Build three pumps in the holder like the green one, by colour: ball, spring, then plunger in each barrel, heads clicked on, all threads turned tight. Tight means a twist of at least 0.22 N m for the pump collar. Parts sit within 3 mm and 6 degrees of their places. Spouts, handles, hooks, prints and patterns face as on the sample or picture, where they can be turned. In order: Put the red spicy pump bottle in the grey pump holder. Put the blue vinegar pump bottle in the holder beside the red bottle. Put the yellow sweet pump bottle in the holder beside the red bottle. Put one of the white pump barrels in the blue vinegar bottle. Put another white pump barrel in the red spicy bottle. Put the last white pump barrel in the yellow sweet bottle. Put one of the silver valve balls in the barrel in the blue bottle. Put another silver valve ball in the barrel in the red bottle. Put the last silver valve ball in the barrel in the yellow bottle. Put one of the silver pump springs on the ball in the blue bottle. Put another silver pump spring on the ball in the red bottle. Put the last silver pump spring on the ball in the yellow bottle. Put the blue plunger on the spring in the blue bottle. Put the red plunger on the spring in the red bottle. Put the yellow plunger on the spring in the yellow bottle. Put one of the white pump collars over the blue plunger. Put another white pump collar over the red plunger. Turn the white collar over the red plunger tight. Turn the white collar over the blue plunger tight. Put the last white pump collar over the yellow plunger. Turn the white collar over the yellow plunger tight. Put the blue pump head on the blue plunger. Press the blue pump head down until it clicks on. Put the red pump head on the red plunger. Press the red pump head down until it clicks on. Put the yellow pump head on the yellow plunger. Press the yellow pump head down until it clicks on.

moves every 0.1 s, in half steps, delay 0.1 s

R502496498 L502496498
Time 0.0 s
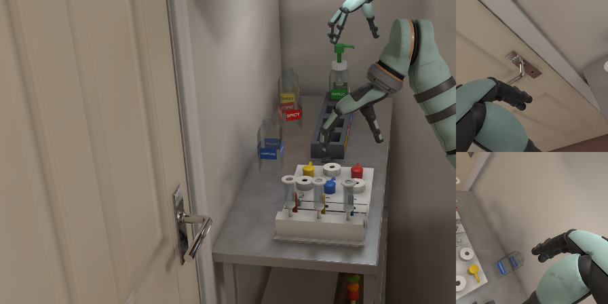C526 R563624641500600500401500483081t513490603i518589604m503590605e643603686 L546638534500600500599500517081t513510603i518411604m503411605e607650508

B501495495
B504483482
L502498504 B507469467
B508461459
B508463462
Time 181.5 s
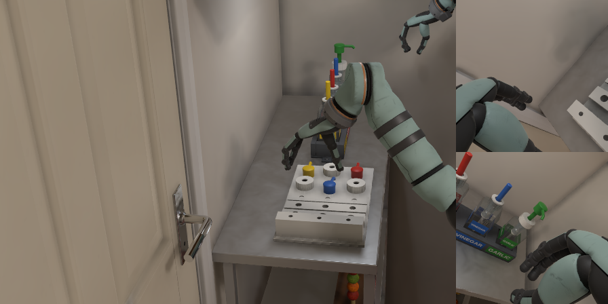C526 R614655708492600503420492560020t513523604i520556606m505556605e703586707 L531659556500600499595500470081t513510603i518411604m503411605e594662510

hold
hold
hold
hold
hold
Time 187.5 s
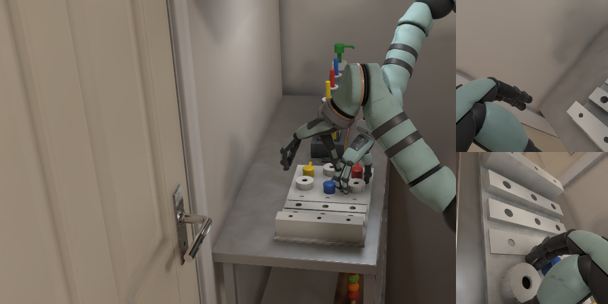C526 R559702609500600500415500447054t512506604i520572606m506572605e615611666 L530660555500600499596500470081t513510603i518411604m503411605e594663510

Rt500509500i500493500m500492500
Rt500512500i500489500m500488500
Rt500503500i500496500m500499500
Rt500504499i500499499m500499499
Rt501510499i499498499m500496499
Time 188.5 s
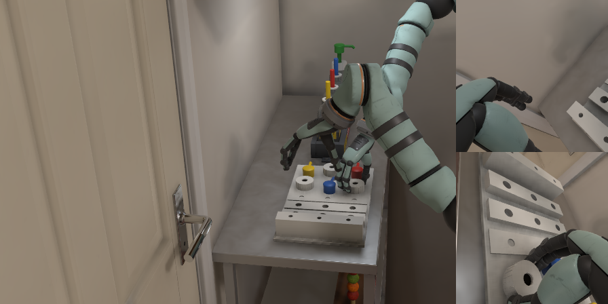C526 R559702609500600500415500447036t513516604i520564605m506564605e615611666 L530660555500600499596500470081t513510603i518411604m503411605e594663510

R512474507i499493499e501478510
R521452517e509456527
R528440542498500500500e520446545
R530434568e529430554
R525436586e535426552
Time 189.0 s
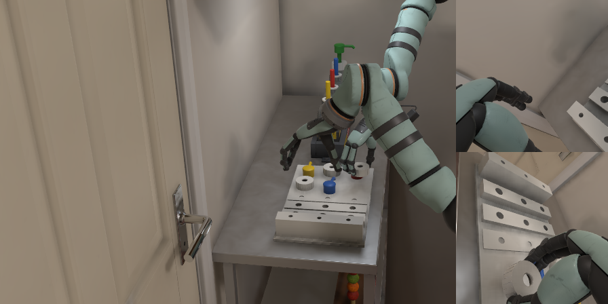C526 R565688620500600500415500447036t513515604i520564605m506564605e620600676 L530660555500600500596500470081t513510603i518411604m503411605e594663510

R519440591e536420540
R517444593
R513444593
R509446593
R507448595
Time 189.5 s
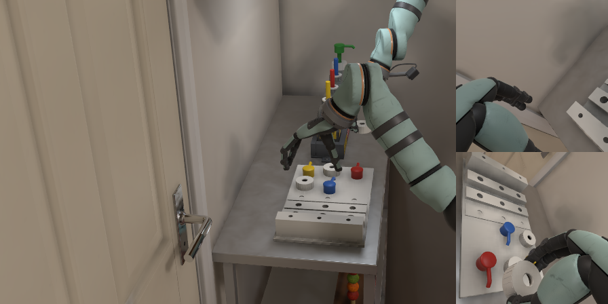C526 R568674646500600499415499447036t513515604i520564605m506564605e630577682 L530660556500600499596500470081t513510603i518411604m503411605e594662510

R502446598e512422467
R501444598e526458501
R502448598e538480528
R502452600e540494536
R500454602e536500532
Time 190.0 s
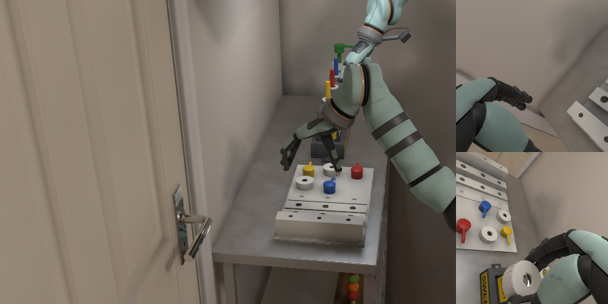C526 R568660673500600499415500447036t513516604i520564605m506564605e639566685 L530660556500600499596500470081t513510603i518411604m503411605e594662510

R498454600e528506528
R495452596e525514527
R491454596e518526529
R487458595e509538527
R481460591e499546520
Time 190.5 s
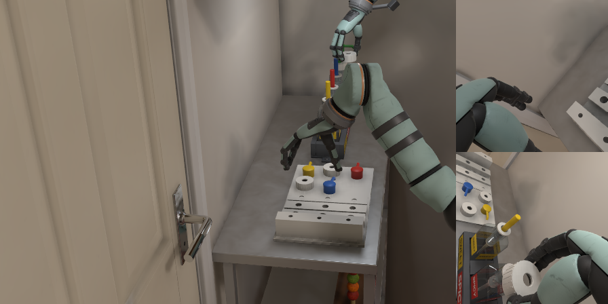C526 R566649698500600499415500447036t513516604i520564605m506564605e645571693 L530660556500600499596500470081t513510603i518411604m503411605e594662510

R476470571e481550509
R473480545e472544498
R483490519
hold
hold
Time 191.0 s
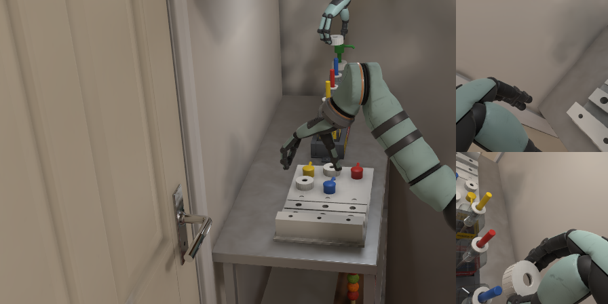C526 R560645710501600499415500447036t513516604i520564605m506564605e641579694 L530660556500600499596500470081t513510603i518411604m503411605e595662510

hold
hold
Rt500514497i499494499
hold
hold
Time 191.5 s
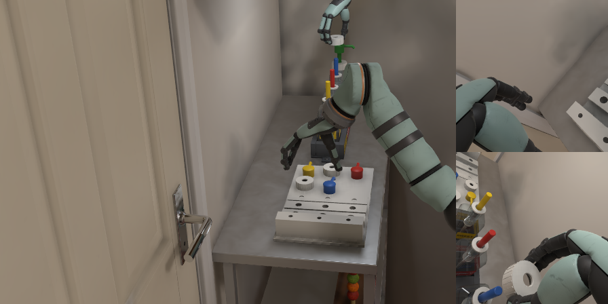C526 R561645709500600500415500447036t512516604i520564605m506564605e641579694 L530660556500600499596500470081t513510603i518411604m503411605e595662510

R502496496
hold
hold
hold
R504524498e498522506
R504550498e497542512
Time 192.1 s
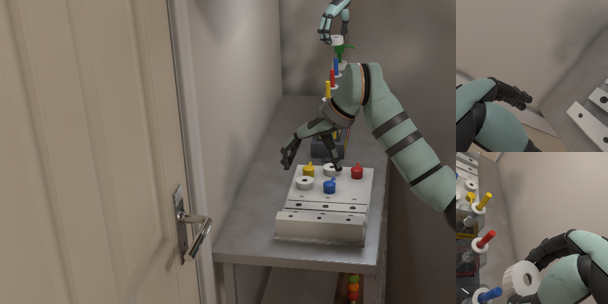C526 R560646709500600500415500447036t512516604i520564605m506564605e642581695 L530660556500600499596500470081t513510603i518411604m503411605e595662510

R502556498e496540506
R502554498
R504540498
R504524498
R502510496
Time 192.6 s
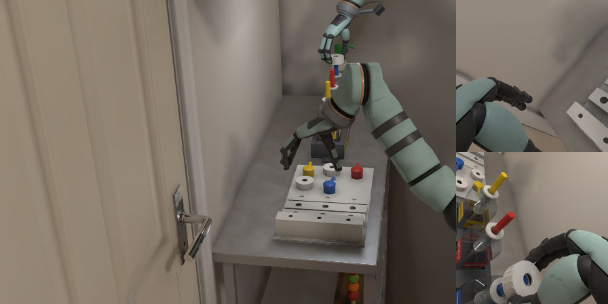C526 R561660709500600500415500447036t512516604i520564605m506564605e640589696 L530660556500600499596500470081t513510603i518411604m503411605e594663510

R502500496502500500500
hold
hold
R502516498
R504536498
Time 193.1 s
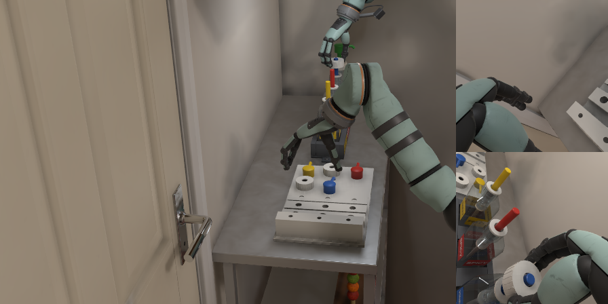C526 R561663709501600500415501447036t512516604i520564605m506564605e640590696 L530660556500600499596500470081t513510603i518411604m503411605e594663510

R502534500
R502526500
R504514498
R504502496500502502500
R504500496500516500500
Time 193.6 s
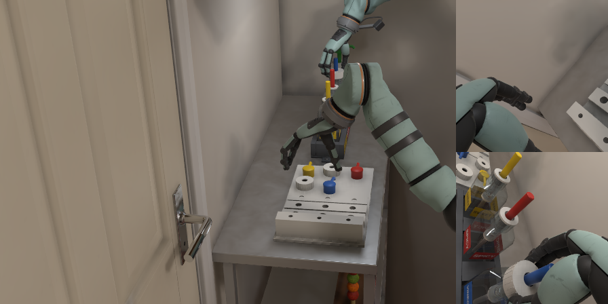C526 R561669709500600500415500447036t512516604i520564605m506564605e640594696 L530660556500600499596500470081t513510603i518411604m503411605e594663510

R502500498500532500500t502515497i500493499m499492498
R502500498500546500500
R502500498500554500500
R502500500500536500500
hold
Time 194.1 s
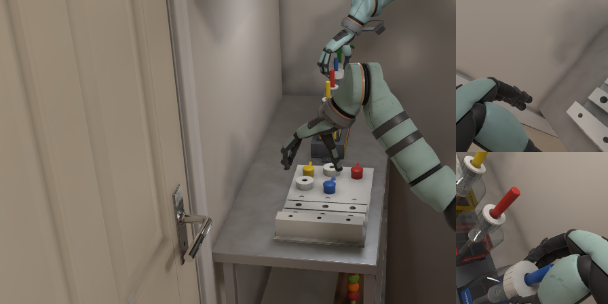C526 R561669709500600500402500481035t512516604i521564605m505564605e642586696 L531660556500600499596500470081t513510603i518411604m503411605e594663510

R502500498500502500500
hold
Rt502512498i499495500m500494499
R502498498t501504500i500498500m500498500
Rt500499500i500501500m500501500
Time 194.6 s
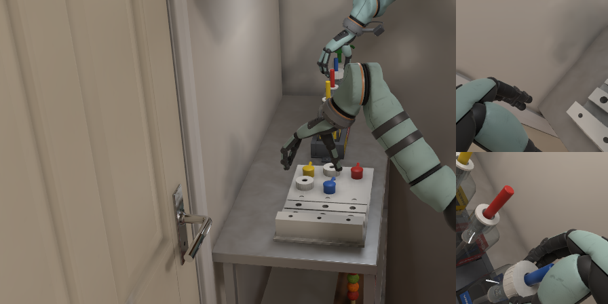C526 R561669709500600500402500482038t511514604i521564605m505564605e642585696 L530660556500600499596500470081t513510603i518411604m503411605e594663510

Rt500499500m500501500
Rt500499500i500502500m500502500
Rt500498500i500503500m500502500
Rt500494500i500505500m500505500
Rt501495500
hold
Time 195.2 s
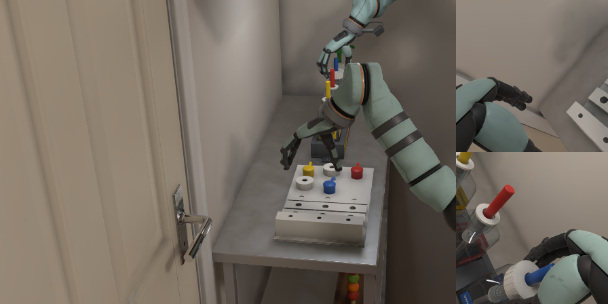C526 R561669709500600500402500482048t511509604i521569605m505569605e642585696 L530660556500600499596500470081t513510603i518411604m503411605e594663510

hold
hold
R502470498
R502442498t501498500i499502500m500502500e514472501
R504428498m500503500e524470505
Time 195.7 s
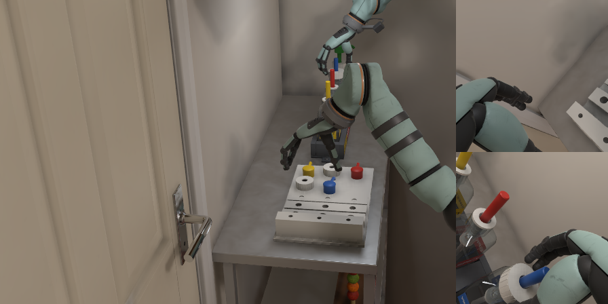C526 R561661709500600500402500482051t513507604i520571605m505571605e644582696 L530660556500600499596500470081t513510603i518411604m503411605e594663510

R503426490500500502500i500502500m500502500e524468503
R498436464500502506500t500499500i500501500e518462497
R492452433497502510500
R487470409497500512500
R486486393497500512500
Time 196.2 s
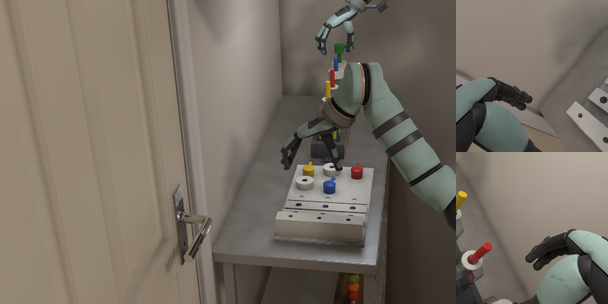C526 R558649693492600499402492483054t513506604i520572605m505572605e648570694 L531660556500600499596500470081t513510603i518411604m503411605e594663510

R486496389497502512500
R486504391497502512500
R486514391497500510500
R486522393498500506500e445490441
R486530397500502502500e443502441
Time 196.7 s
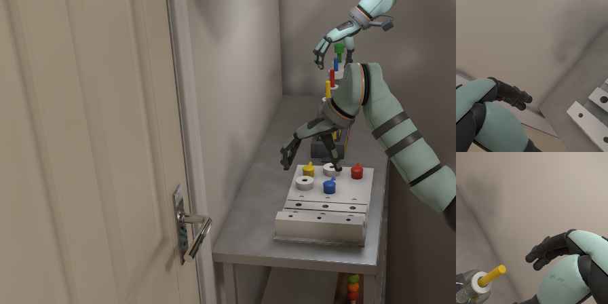C526 R554652666484599497403483485054t513506604i520572605m505572605e636562680 L530660556500600499596500470081t513510603i518411604m503411605e594663510

R488538399500502500500e445512443
R487548403500502496500e443526443
R487558411500502494500e443540445
R488568421501502490500e445550443
R490578429501502488500e449560445
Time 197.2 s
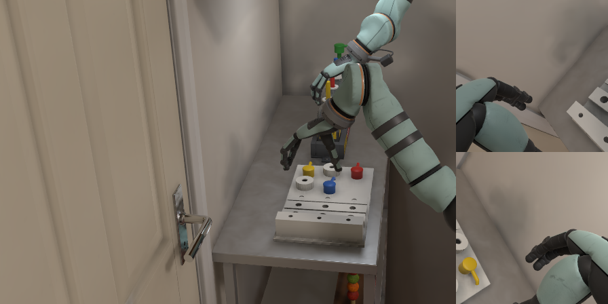C526 R549670638490600499401490487054t513506604i520572605m505572605e621570663 L530660555500600499596500470081t513510603i518411604m503411605e594663510

R491588445501502488500
R494590462501502488500
R499578480501500490500
R500556492502500494500
R502530498
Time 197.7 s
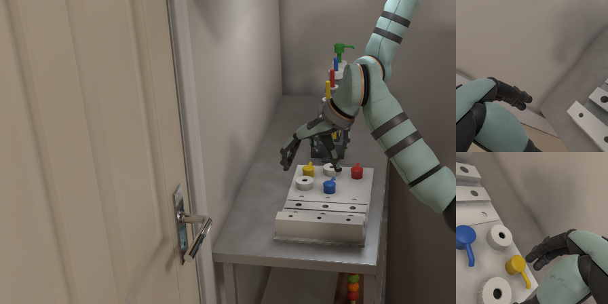C526 R548691630500600500401500488054t513506604i520572605m505572605e611587652 L530660555500600499596500470081t513510603i518411604m503411605e594663510

R504506502500500500500
hold
hold
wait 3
R502496504
hold
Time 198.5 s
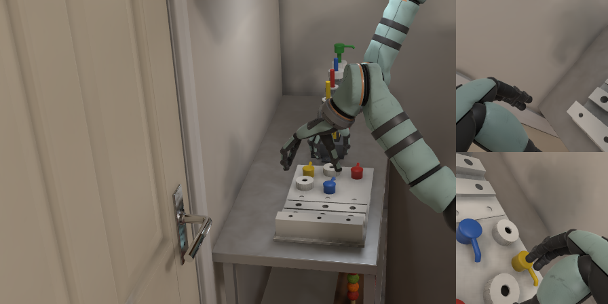C526 R548691631500600500401500488054t513506604i520572605m505572605e611588652 L530660555500600499596500470081t513510603i518411604m503411605e594663510

hold
hold
hold
Re503510518
Re506520536
R504498500e510526545
